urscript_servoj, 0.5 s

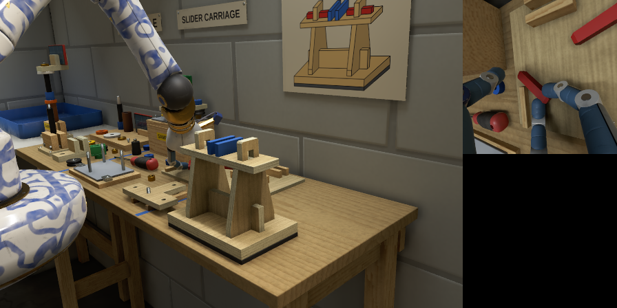R joints -30 43 -26 119 106 42 42, 541 171 28, 36 49 -79, -48 -63 -61, 39, tips 0 -56 147, 12 5 145, -12 5 146. Torso joints 517. Base. Camera 35 -722 331, 56 78 -27, 81 -59 -5
servoj([-0.5151, 0.7543, -0.4620, 2.0839, 1.8584, 0.7377, 0.7373])
rq_move(186)
set_thumb([0.000, -0.056, 0.147])
set_index([0.012, 0.005, 0.145])
set_middle([-0.012, 0.005, 0.146])
set_torso([0.517])
set_base([0.000, 0.000, 0.0000])

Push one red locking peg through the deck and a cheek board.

servoj([-0.4756, 0.6225, -0.5099, 2.1123, 1.6327, 0.7709, 0.8350])
rq_move(212)
set_index([0.005, 0.004, 0.143])
set_middle([-0.005, 0.004, 0.142])
